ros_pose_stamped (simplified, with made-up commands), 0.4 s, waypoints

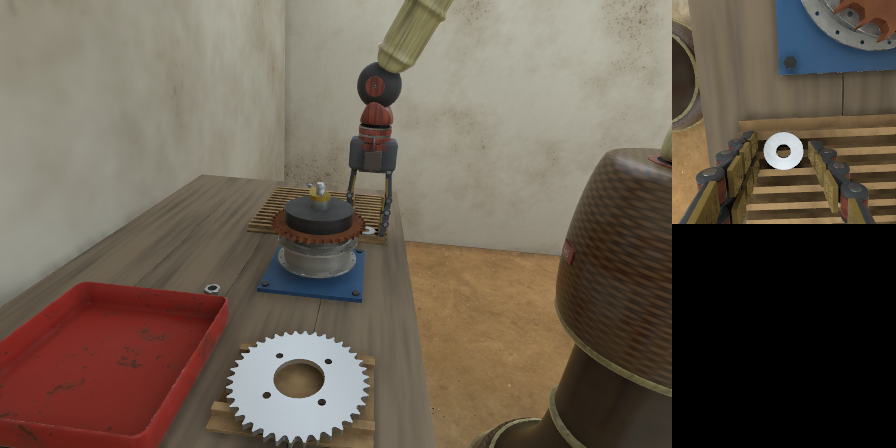R 592 1 35, -1 0 -100, 98 18 -1, 52. Camera 465 744 356, 23 -89 -40, -96 -28 6
pose: {position: {x: 0.5924, y: 0.0013, z: 0.0347}, orientation: {x: -0.640, y: -0.768, z: 0.002, w: 0.005}}
gripper: {position: 0.0519}

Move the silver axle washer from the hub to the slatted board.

pose: {position: {x: 0.5930, y: 0.0028, z: 0.0714}, orientation: {x: -0.627, y: -0.779, z: 0.003, w: 0.005}}
gripper: {position: 0.0521}
